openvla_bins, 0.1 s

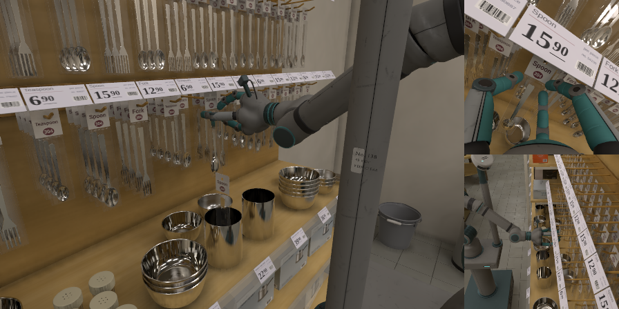R -38 -127 838, -75 -12 65, 66 -24 72, 39, tips 0 -53 182, 15 11 180, -12 11 179. Camera 552, -1 -95 -31

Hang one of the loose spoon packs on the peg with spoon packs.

127 128 129 128 128 128 33 128 128 128 128 128 128 128 128 128
